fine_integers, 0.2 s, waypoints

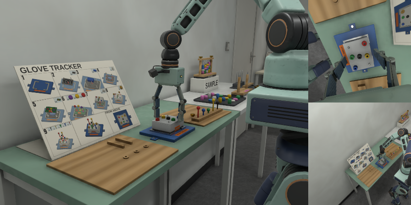R 424 -10 888, 1 1 -100, 100 -1 1, 92. Base. Camera -53 812 1147, 54 -82 -22, -83 -55 1
42381,-1048,88836,-22273,-22153,-166,9195,0,0,0

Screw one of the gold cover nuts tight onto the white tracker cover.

42627,-1964,91336,-22176,-22250,-166,5191,-1,-12,0
